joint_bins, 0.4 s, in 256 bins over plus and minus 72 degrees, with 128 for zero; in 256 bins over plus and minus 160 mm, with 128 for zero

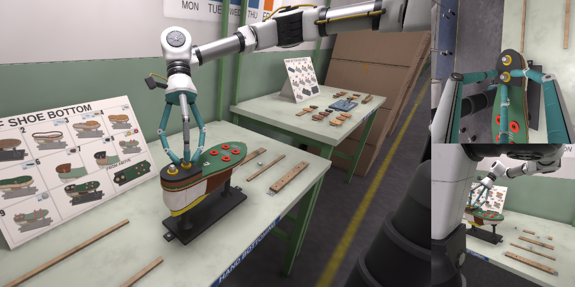R joints 82 17 -102 64 -50 73 -96, 500 122 213, -42 48 -77, 52 -58 -63, 32, tips 0 -20 200, 19 13 199, -19 14 199. Torso joints 456. Base. Camera 242 495 482, 39 -80 -45, -89 -46 5

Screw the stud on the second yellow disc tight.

145 114 117 136 107 129 124 34 128 129 128 127 126 128 130 125 128 128 128 128 128
